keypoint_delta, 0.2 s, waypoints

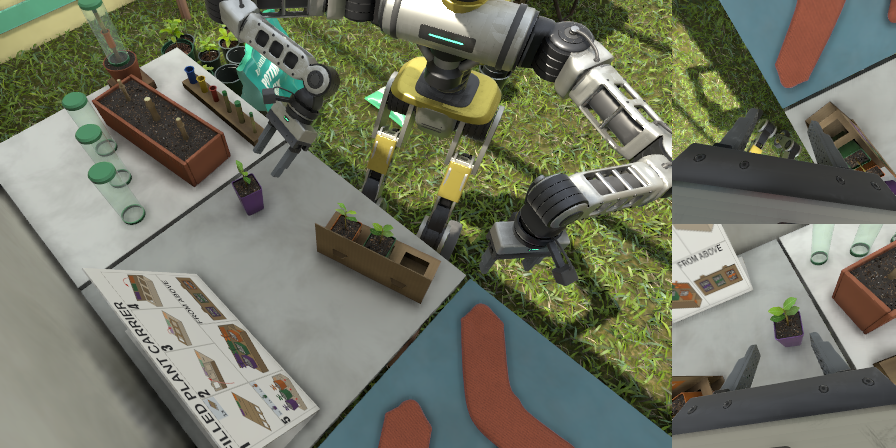R -150 739 611, -58 71 -40, -56 0 83, 70. L 313 710 341, 0 100 0, -100 0 -7, 70. Base. Camera 882, 0 86 52, 100 0 0

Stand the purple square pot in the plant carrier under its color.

R478506498494500501498500504 L500501500 B500500500
